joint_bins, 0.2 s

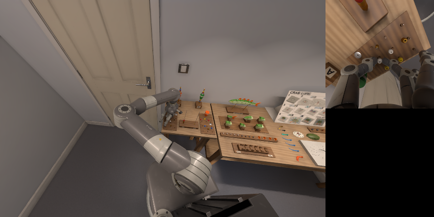R joints -41 84 -76 110 63 89 149, 557 -112 43, 0 0 -100, -45 89 0, 11, tips 0 -18 176, 30 110 168, 0 16 178, -30 108 170. Torso joints 827. Camera 14 135 871, 61 -18 -77, -29 -96 0

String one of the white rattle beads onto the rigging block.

127 123 124 129 121 130 128 0 128 128 128 128 127 129 128 128 128 128 127 128 128
